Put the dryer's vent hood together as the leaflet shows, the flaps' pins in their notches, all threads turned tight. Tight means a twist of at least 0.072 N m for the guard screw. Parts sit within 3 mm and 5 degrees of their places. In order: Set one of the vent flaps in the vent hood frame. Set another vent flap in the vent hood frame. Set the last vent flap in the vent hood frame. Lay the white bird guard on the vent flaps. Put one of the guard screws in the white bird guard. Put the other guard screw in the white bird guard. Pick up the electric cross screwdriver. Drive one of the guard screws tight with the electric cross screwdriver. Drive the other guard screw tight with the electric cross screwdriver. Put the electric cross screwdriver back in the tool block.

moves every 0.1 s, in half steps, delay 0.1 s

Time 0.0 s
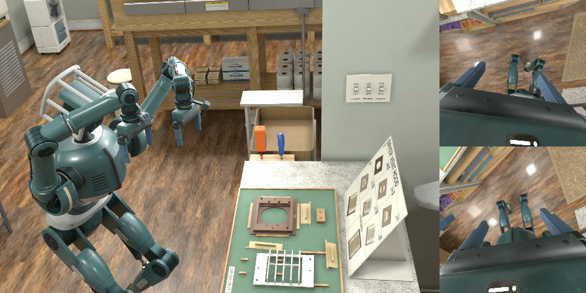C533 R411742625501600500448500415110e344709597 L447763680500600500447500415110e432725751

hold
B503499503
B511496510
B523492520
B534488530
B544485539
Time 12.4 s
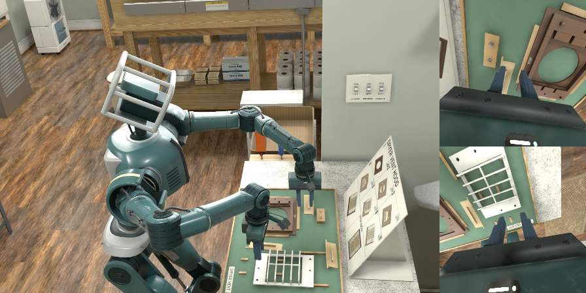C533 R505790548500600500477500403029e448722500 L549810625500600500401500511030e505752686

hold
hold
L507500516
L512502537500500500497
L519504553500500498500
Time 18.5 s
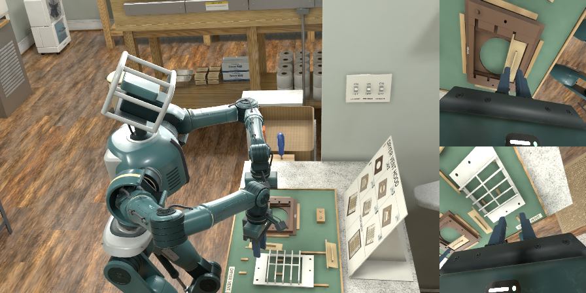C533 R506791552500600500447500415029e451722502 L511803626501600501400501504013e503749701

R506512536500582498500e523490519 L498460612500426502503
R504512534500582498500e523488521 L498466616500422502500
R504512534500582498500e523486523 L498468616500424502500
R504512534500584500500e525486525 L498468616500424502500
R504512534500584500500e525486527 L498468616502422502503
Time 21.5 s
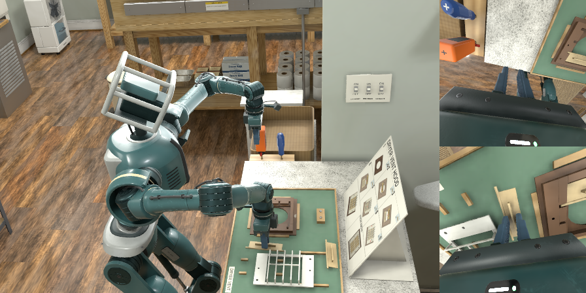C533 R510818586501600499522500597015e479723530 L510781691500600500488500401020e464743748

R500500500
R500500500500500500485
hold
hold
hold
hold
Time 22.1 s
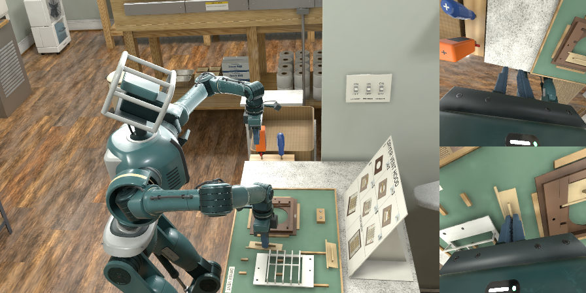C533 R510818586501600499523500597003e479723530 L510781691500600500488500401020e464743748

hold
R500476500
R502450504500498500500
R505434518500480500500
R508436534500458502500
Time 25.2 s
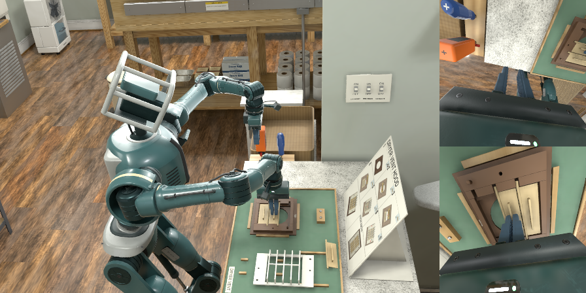C533 R520815625501600503401500512003e491737558 L510781691500600500488500401020e464743748

hold
hold
hold
R504498498
R504478498
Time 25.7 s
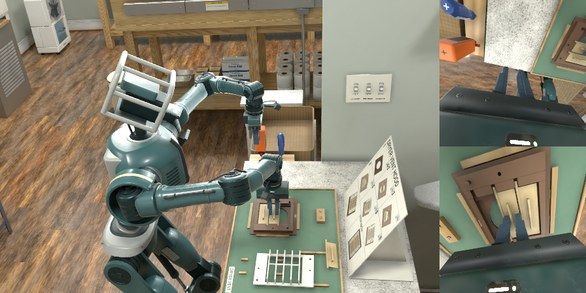C533 R520815625500600503401500512013e491737558 L510781691500600500488500401020e464743748

R508454492
R524442471
R543446444500500502505
R560466421
R569488411498500502504
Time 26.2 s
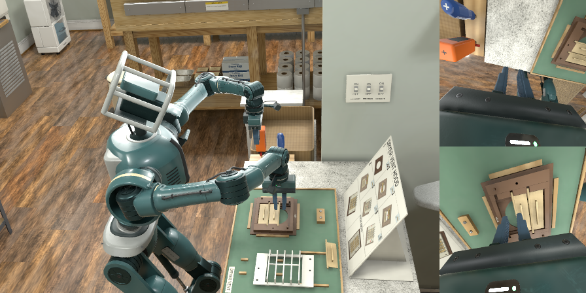C533 R529803614500600503401500513018e489732551 L510781691500600500488500401020e464743748

R571500408
R571502406498500500503
R573502404
R573502406498500500503
R571500408
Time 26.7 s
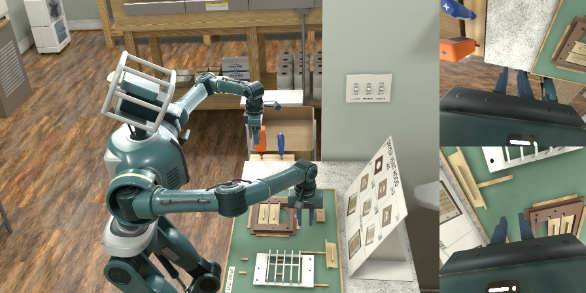C533 R549803589500600501401499513028e488737545 L510781691500600500488500401020e464743748

R569502411498498500500
R560510423
R549520439498500500500
R530524466
R511526487498500500503
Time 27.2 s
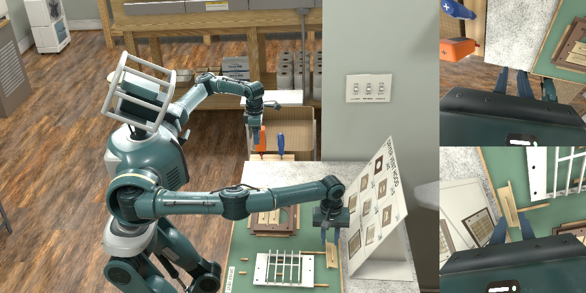C533 R563807570499600501401499512028e491745552 L510781691500600500488500401020e464743748

R502518498
R502508500
hold
R500502502
hold
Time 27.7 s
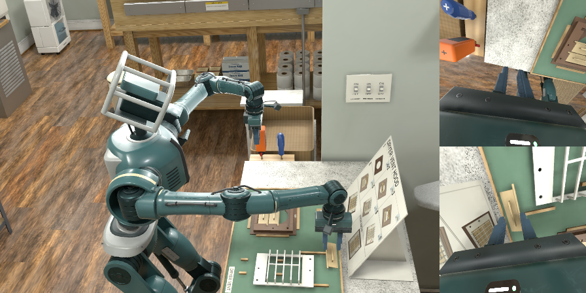C533 R563809570499600500401499512031e491747553 L510781691500600500488500401020e464743748

hold
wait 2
R502514504506500498485
R504528506510500497484
R504530504508500496500
R502522502504500498500
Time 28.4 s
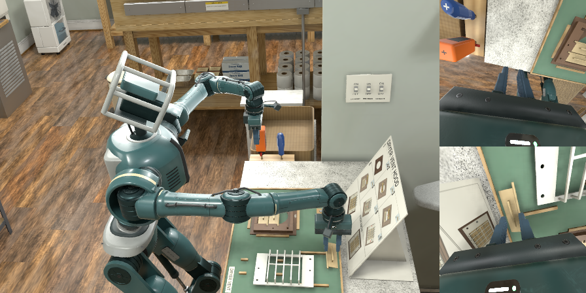C533 R564813571501600504401500512017e491749551 L510781691500600500488500401020e464743748

R500512502
hold
hold
R500500500500500500485
hold
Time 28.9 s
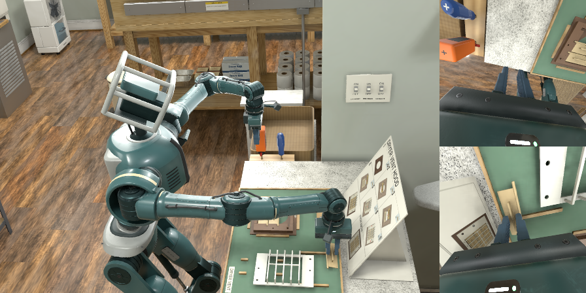C533 R564815571501600505401500512015e491750551 L510781691500600500488500401020e464743748

hold
hold
hold
hold
R500476500
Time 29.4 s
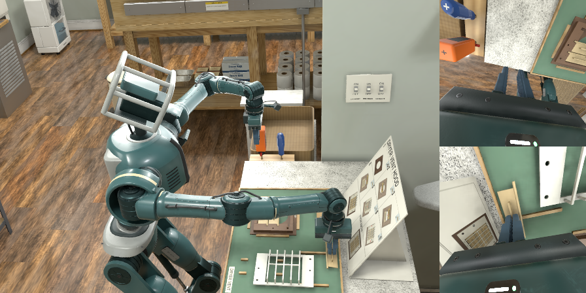C533 R564815571501600505401500512003e491750551 L510781691500600500488500401020e464743748

R498450504500506500500
R489442517500532504500
R478454535498560508500
R472474547498576508500e498468498
R467490550496584508500e500474502
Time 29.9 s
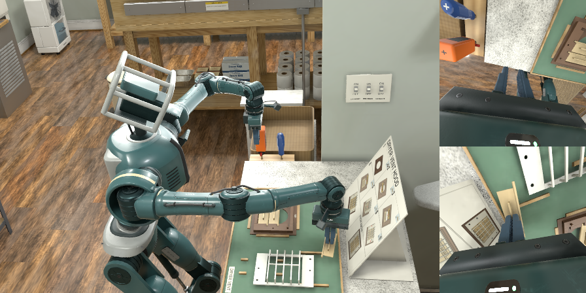C533 R562805575499600505406498534003e490744550 L510781691500600500488500401020e464743748

R467498548495588510500e500482508
R467500550493588510500
R467500550492588508500
R465500552492588508500
R467500550492586508500
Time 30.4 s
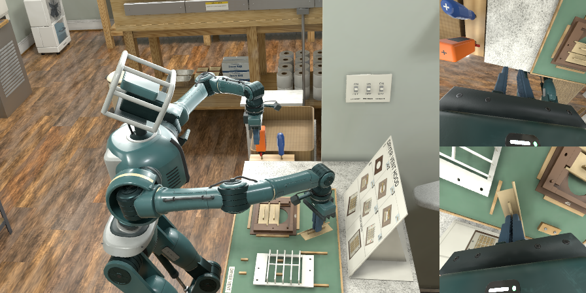C533 R552804590493600502467496594003e490737553 L510781691500600500488500401020e464743748

R467500550490588507500
R467500552490588507500
R467498550488588507500
R467498550488588505500
R469500550486586505500e496480534
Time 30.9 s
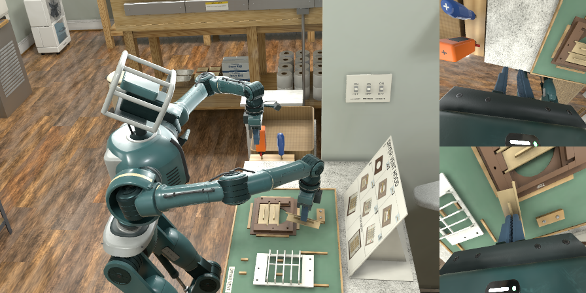C533 R543804603487599501546505589003e491734559 L510781691500600500488500401020e464743748

R467500550486586505500e500480540
R467498550484586505500e500488538
R467498550484586505500
R469502550482584505500
R472512545484576505500
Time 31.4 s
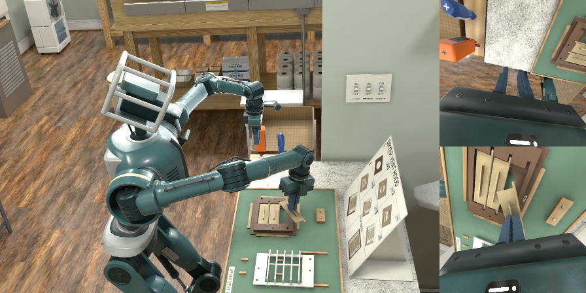C533 R534804617482598499594518528003e490731570 L510781691500600500488500401020e464743748

R476522537486562503500
R487528521492538502500
R495528510
R498518502500504500500
R500510498
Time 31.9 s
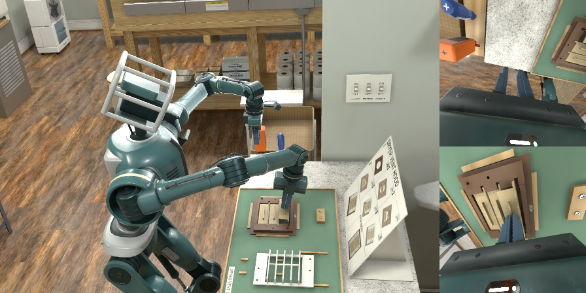C533 R530810624478598498597521489003e490734574 L510781691500600500488500401020e464743748

hold
hold
hold
R500504500497500488500
R502508498493500478500
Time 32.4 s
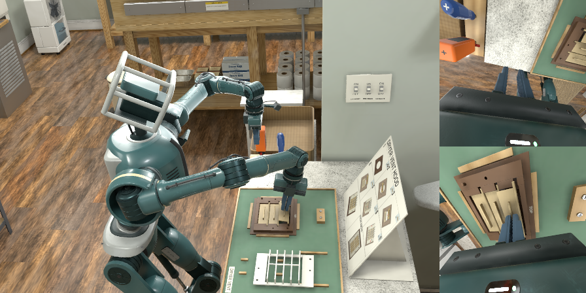C533 R530811623480598498597520488003e490733574 L510781691500600500488500401020e464743748

R502508498495500484500
R502510500
R502512500
R500514500
R500514500
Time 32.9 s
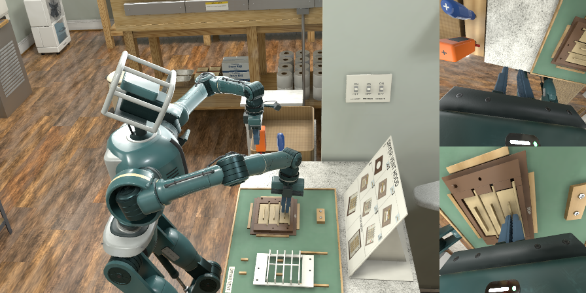C533 R530813623489599495599511488003e490731573 L510781691500600500488500401020e464743748

R500512500
hold
R502508500
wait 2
R502500500
hold
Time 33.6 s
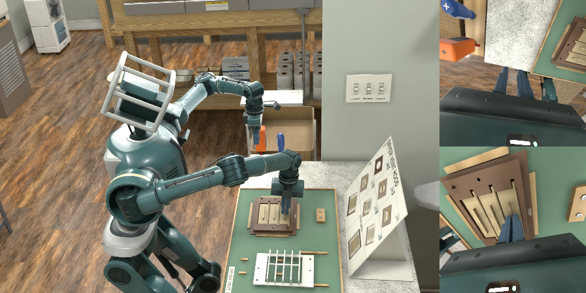C533 R530814623489599496599511488003e490732574 L510781691500600500488500401020e464743748

hold
R500502500
R500500500
hold
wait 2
R500500500500500500510
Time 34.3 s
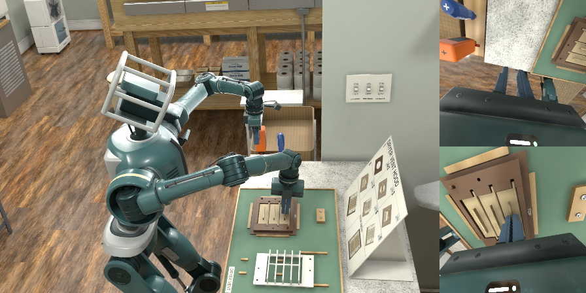C533 R530814623489599495599511488003e490732574 L510781691500600500488500401020e464743748

hold
hold
hold
R500496500
R500476498
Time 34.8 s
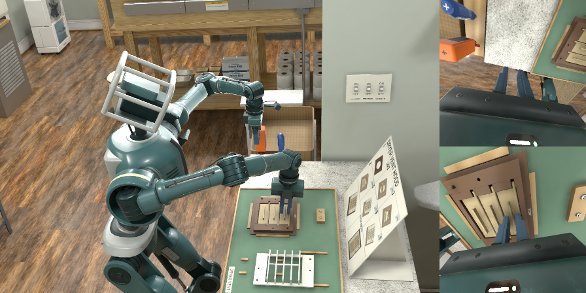C533 R530814623489599495599511488013e490731573 L510781691500600500488500401020e464743748

R499454490500500500514
R494446460500500498500
R492452427500500496526
R491472401502500496500
R490490389502500496526
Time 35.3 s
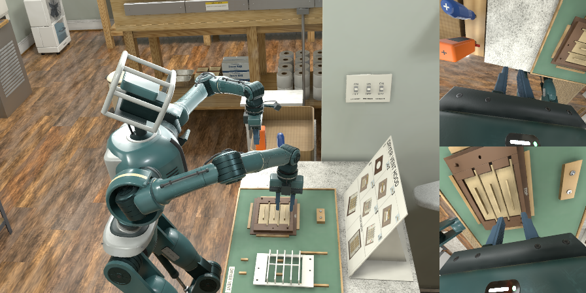C533 R528803609492600496599508488044e487720559 L510781691500600500488500401020e464743748

R488500387502502496500
R488500385502502496527
R488500385502500496500
R488500387502500494527e459504402
R486502387e455524396
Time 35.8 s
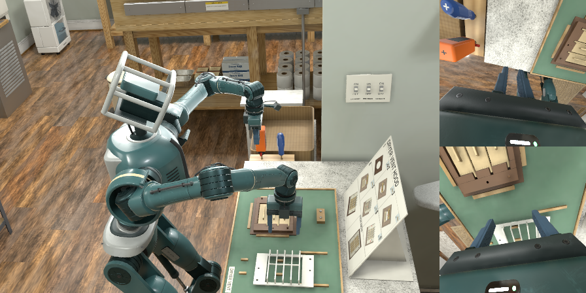C533 R525803579497600499599503487088e477717532 L510781691500600500488500401020e464743748

R488502391500500496520e453532403
R489506405500500496500e454536417
R492512425500502496505e463532440
R496518456
R497520478500500500500
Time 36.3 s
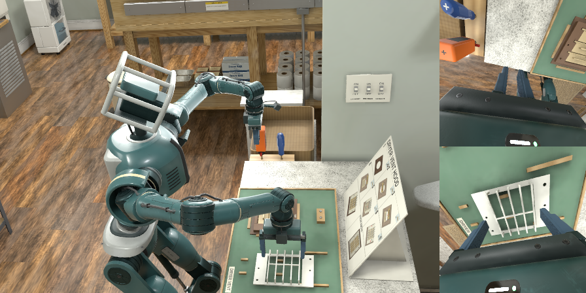C533 R523804557500600500599500486110e468724515 L510781691500600500488500401020e464743748

R498514494
R500506498
hold
hold
R502504502
R504516504
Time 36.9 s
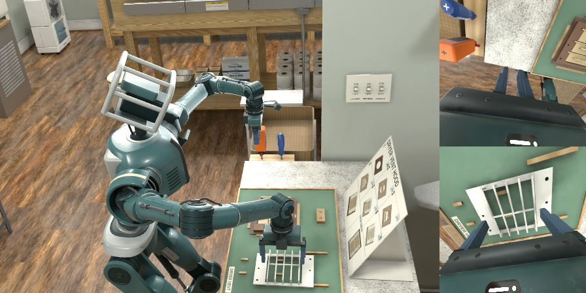C533 R523807556500600500599500487110e467726513 L510781691500600500488500401020e464743748

R504528504500502500500
R502530502
R500524502e502516496
R500514500e502516496
hold
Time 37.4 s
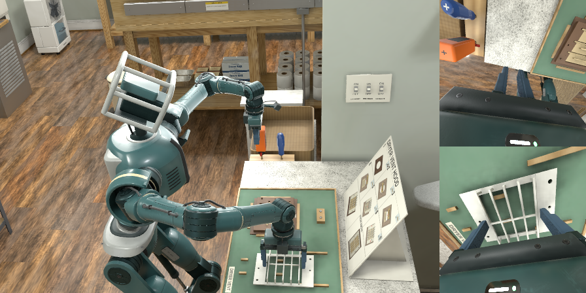C533 R524813556500600500599500486110e469729513 L510781691500600500488500401020e464743748

R500500500
R500498500500500500478
hold
R500500500
hold
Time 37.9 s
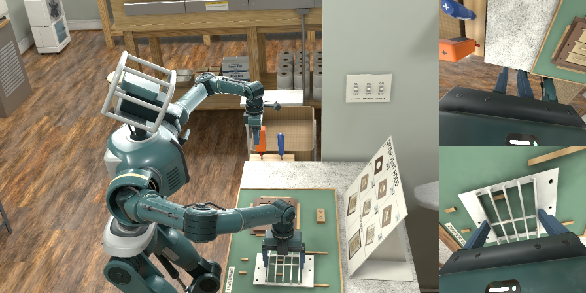C533 R524813556500600500599500486100e469730513 L510781691500600500488500401020e464743748

hold
hold
R500478504
R499458512502492500500
R496452544502470500500
R492462578500448500500
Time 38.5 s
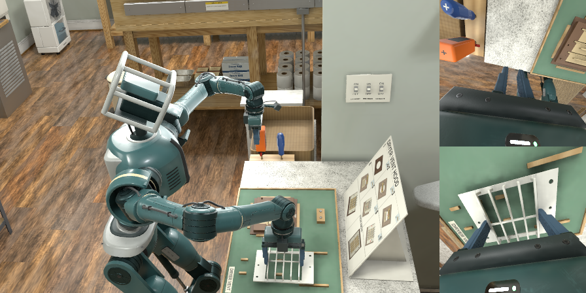C533 R524807558500600501600500491099e469727514 L510781691500600500488500401020e464743748

R489478602498434500500
R488492612500428500500
R488500614500426500500
R488500614502424500500e542498570
R488500612502426500500
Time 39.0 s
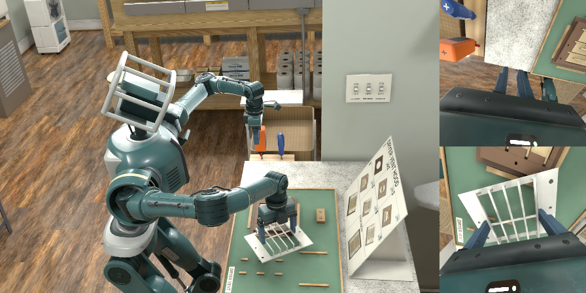C533 R520804586500600500585500552099e480725530 L510781691500600500488500401020e464743748

R486498613500426500500
R488498612500428498500
R488500610500428498500
R489504596500438500500
R492506578500450500500
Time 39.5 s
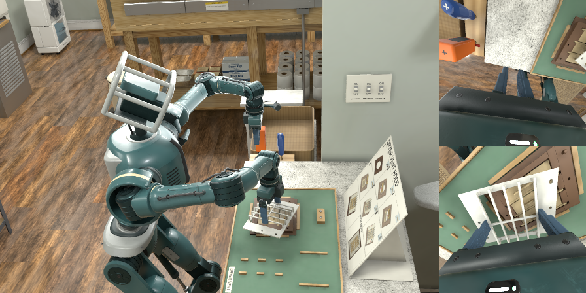C533 R517804616501600500533500594099e488728552 L510781691500600500488500401020e464743748

R495512548502468500500
R499516522502484500500
R500514508
R500508502
hold
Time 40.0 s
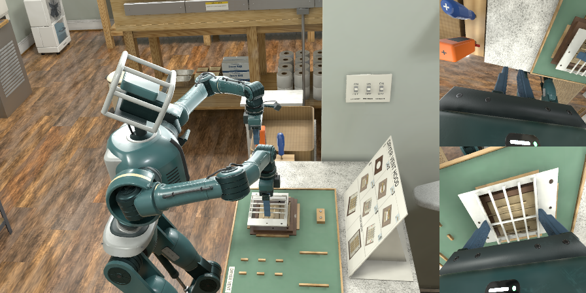C533 R516807625501600500513500599099e490731557 L510781691500600500488500401020e464743748

hold
hold
R518500497500498500500
R534500494
R528504495
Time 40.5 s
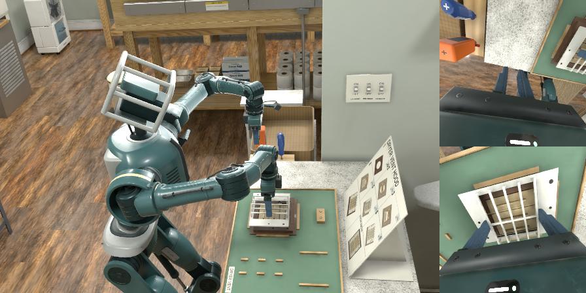C533 R519807625501600500512500599099e490733558 L510781691500600500488500401020e464743748

R510508499
R500512500
R500514500
R500514500
R500512500
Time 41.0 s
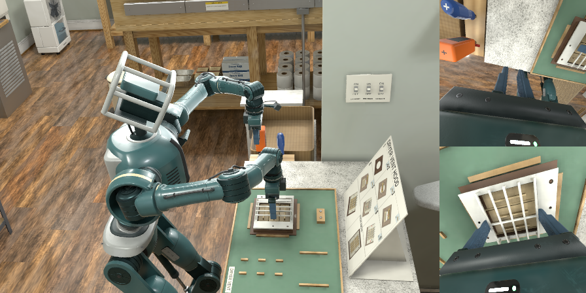C533 R521810624501600500512499599099e490734558 L510781691500600500488500401020e464743748

R500508500
hold
hold
R500502500500500500511
hold
hold
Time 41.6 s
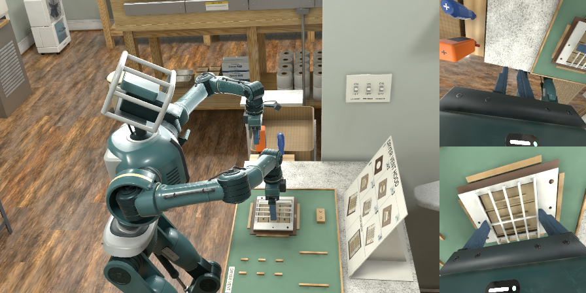C533 R521811625501600501512499599107e491735558 L510781691500600500488500401020e464743748

hold
R500488498
R500466498500498500500
R495448482500482500500 L507502488
R487440451498456500500 L520508469
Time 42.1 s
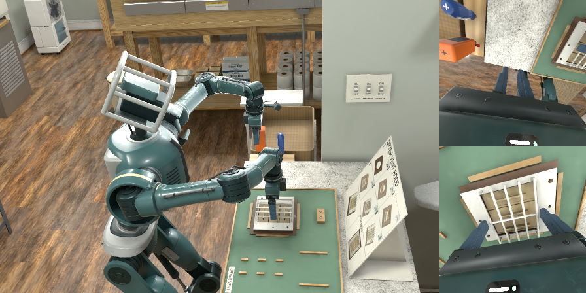C533 R521807624501600501510499599110e490732556 L511781691500600500488500401020e465743747

R480450427498436502500 L537516442
R476468415500426502500 L554524417
R477482411500420502500 L565528403
R477486409500420502500 L567528401
R475484409498418504500e460496418 L565528399e575500412
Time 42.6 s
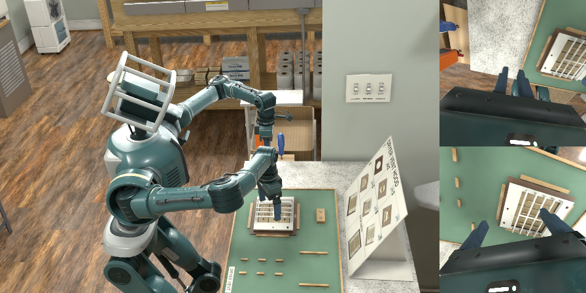C533 R516797606502600500456500590110e484728538 L522785674500600500488500401020e481743736

R475484409498418504500 L565528399e569502409
R475486411500418502500 L567528399e563504401
R475486409500418502500 L567530399e556506395
R475484409498418502500 L567528397
R475484411500420502500 L567528399
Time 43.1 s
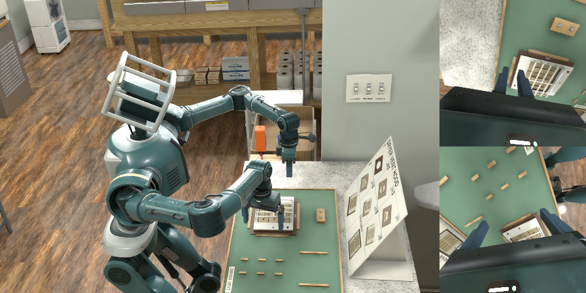C533 R508792578501600500404501527110e468730512 L541794644499600500488500401020e502745704

R477484411500420502500e435508440 L567528399
R475486411500420502500 L569528400
R476488417500424502500 L563534409
R482490429500436502500 L550542427
R485492449498452502500 L532544454
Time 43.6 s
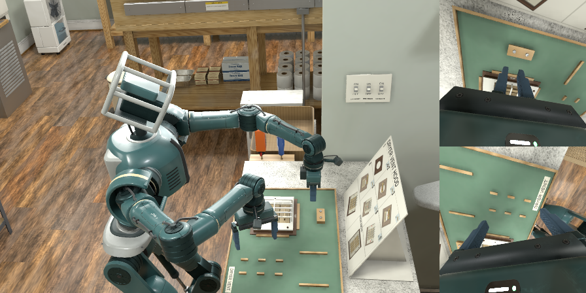C533 R503789557501600501407501462110e453733500 L556801620499600500488499401020e506748675

R490492467498468502500 L517538481
R495496482500482502500 L506526496
R498498492500492500500 L504514500500500498500
L502506500
hold
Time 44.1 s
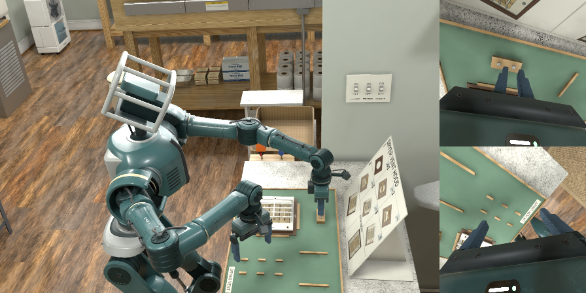C533 R500787548500600500421500438110e446735496 L561810614499600500488499401020e504752663

hold
L500516498500500500496
L498532496502500498495
L498534496
L500524498
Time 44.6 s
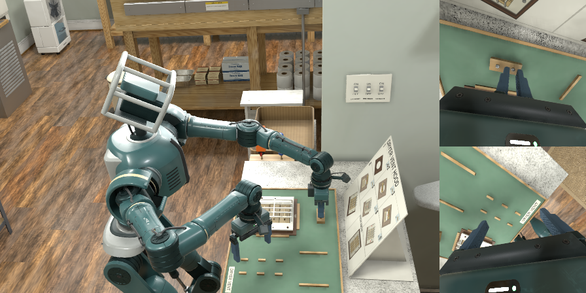C533 R500787548500600500421500438110e446735496 L560814613500600500488500401015e503755662

L500512500
hold
L500506500500500502485
hold
hold
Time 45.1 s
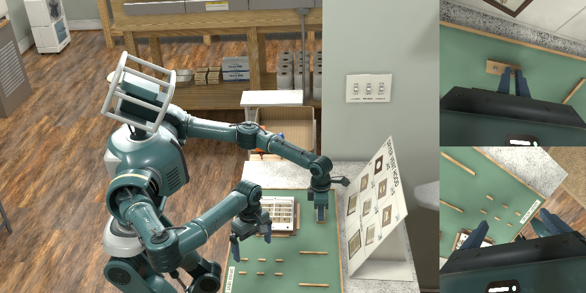C533 R500787548500600500421500438110e446735496 L561816613500600500488500401009e503755661

hold
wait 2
L500480502
L494452500
L468436492e510458541
R500500500 L437440485e511460557
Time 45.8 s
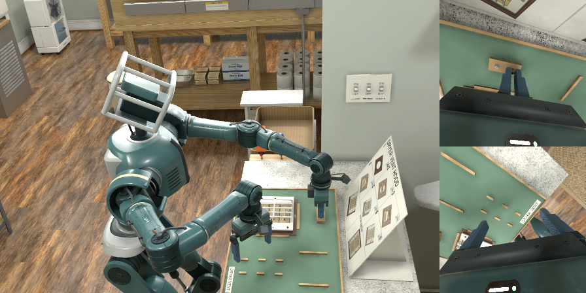C533 R500787548500600500421500438110e446735496 L559809613500600500488500401008e504751665

L409464479
L391488472
L383500472
L383502472
L397510475e499506514
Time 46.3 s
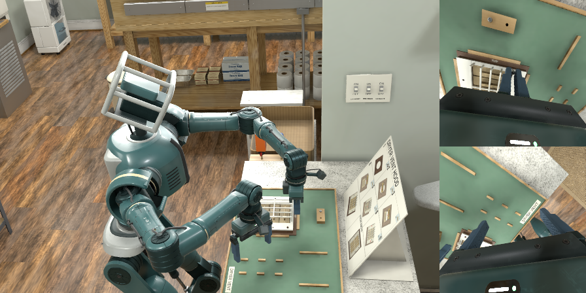C533 R500787548500600500421500438110e446735496 L533803607501600500487501401008e506749677

L419520480e500506502
L451526487
L478526495
L494518498
L498510500
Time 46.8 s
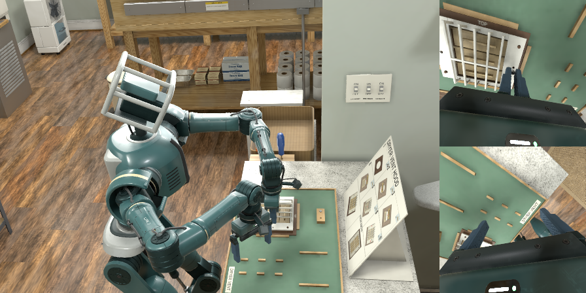C533 R500787548500600500421500438110e446735496 L519808603500600501488501401008e506751677

hold
hold
L502500500
hold
hold
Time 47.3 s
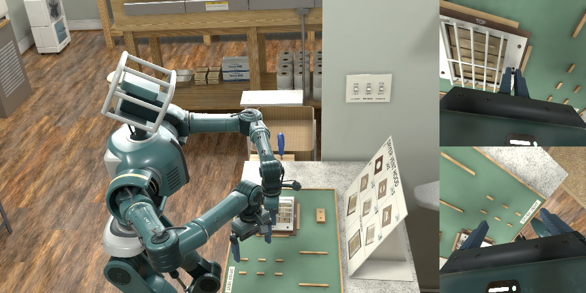C533 R500787548500600500421500438110e446735496 L518809603500600500488500401008e506751677

L498504498
L498510496
L500512496
L500510500
L500510500
